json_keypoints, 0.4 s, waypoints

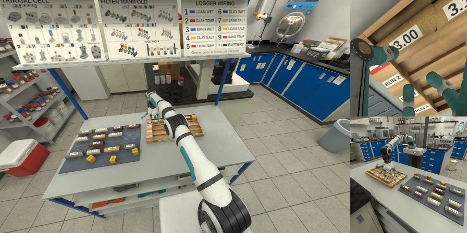R 783 207 942, 0 0 -100, -100 1 0, 53, tips 0 -34 146, 111 -36 131, 20 28 146, -20 28 147, -112 -36 130. Base. Camera 26 173 1663, 72 -14 -68, -18 -98 0
{"arm": {"points": [782.8, 206.8, 1061.5, 819.1, 206.4, 941.5, 746.4, 207.2, 941.6], "thumb": [0.0, -34.3, 146.1], "index": [110.7, -36.4, 131.1], "middle": [20.4, 27.9, 146.4], "ring": [-20.1, 27.6, 146.8], "little": [-111.6, -36.1, 130.4]}, "base": [0.0, 0.0, 0.000]}

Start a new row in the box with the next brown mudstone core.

{"arm": {"points": [782.7, 205.3, 1061.7, 818.8, 204.9, 941.6, 746.4, 205.7, 941.7], "thumb": [0.0, -34.4, 146.1], "index": [112.7, -37.0, 129.2], "middle": [20.1, 27.2, 146.3], "ring": [-20.0, 27.5, 146.7], "little": [-113.4, -36.3, 128.5]}, "base": [0.0, 30.3, 0.000]}
